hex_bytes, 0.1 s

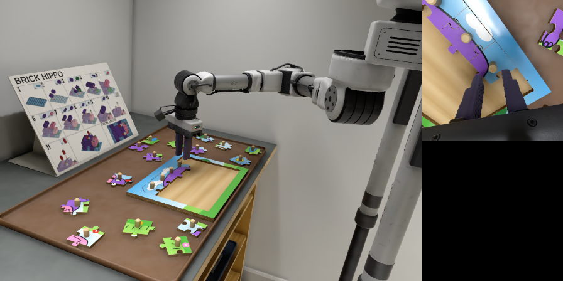R -46 420 981, 0 100 1, -68 -1 73, 27. Base. Camera 482, 4 35 94, 99 -10 0

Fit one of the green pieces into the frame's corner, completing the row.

7127CE7FC8007FF8F3C1F800800800
